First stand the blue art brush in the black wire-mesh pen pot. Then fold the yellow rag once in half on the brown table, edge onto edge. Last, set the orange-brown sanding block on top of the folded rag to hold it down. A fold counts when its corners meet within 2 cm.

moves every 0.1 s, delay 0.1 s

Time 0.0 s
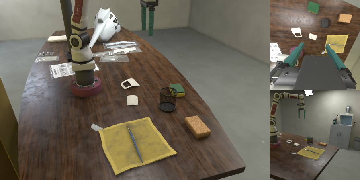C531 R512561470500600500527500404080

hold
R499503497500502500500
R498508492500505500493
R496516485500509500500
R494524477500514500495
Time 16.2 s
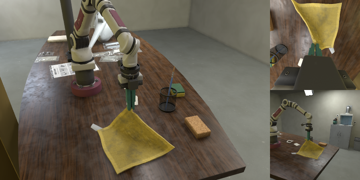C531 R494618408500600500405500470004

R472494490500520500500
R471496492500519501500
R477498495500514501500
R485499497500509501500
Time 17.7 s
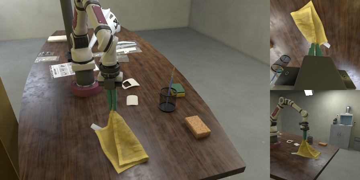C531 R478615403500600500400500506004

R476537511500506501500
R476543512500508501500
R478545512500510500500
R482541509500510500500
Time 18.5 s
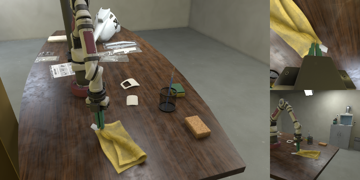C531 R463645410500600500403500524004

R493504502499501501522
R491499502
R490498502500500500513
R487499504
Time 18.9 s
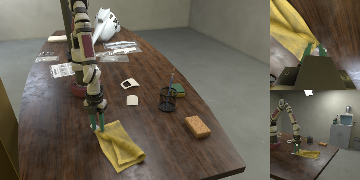C531 R460647411500600499404500526026

R485501504
R486504504
R489506503
R493505502
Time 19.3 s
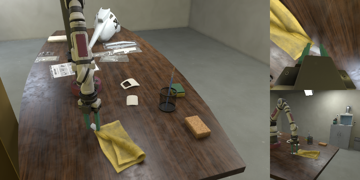C531 R454648413500600500404500526033

hold
R499501500
hold
hold
R500493500500498500500
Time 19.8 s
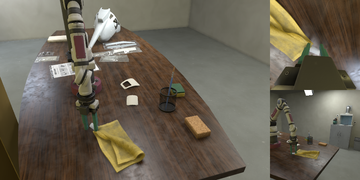C531 R452649413500600500404500526033

R502485497500495500500
R509477489500489500500
R517475480500484500500
R525482469500482500500
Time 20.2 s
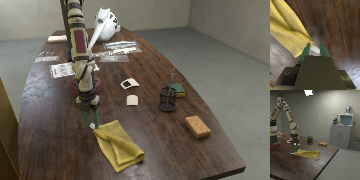C531 R454642410500600500401500516033

R530492461500481500500
R533497457500481500500
R535498457499480500500
R536499456499480499500
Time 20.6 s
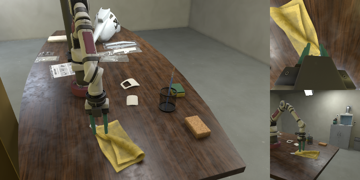C531 R467638394499600501401499489033

R536501456499481499500
R535503456499481499500
R532505459499482499500
R524507468499487499500
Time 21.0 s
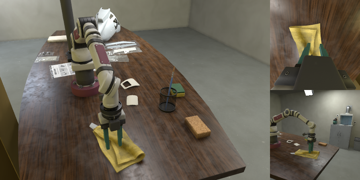C531 R481638377499600501408500462033

R516508479498492499500
R509505489498496499500
hold
R501501498
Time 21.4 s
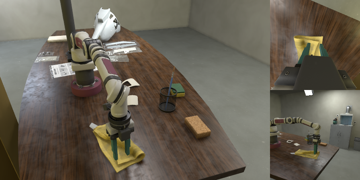C531 R487640370500600500412500452033

R500501499500500500500
hold
hold
hold
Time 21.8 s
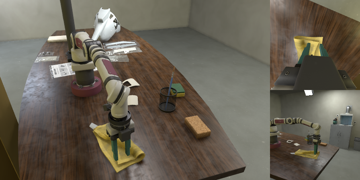C531 R487640369500600500412500452033

R499502500500498500500
R499504501500496500500
R498508501500492500500
R497511502500489500500
R496513502500489500500
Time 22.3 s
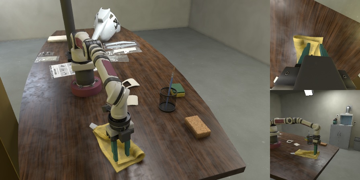C531 R486642370500600500415500447033

R497513502500491500500
R499512502500494500500
R499510501
hold
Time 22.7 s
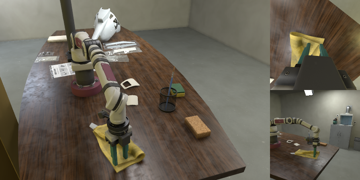C531 R485648371500600500423500436033

R500502500500500500490
R502500501
R504500503500500500490
R504500504500500500490
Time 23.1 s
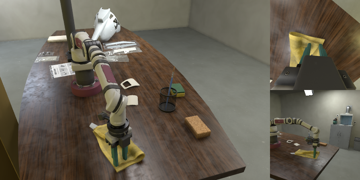C531 R485649371500600500423500436023

R504500503500500500490
R504501503500500500490
R504501503500500500493
R503500503500500500493
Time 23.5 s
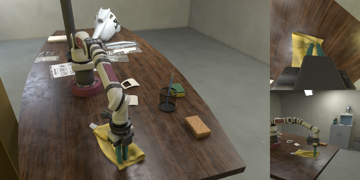C531 R487649372500600500423500436013

R502499502500500500493
R500494500499498499500
R499486499499497499500
R496473497498494498500
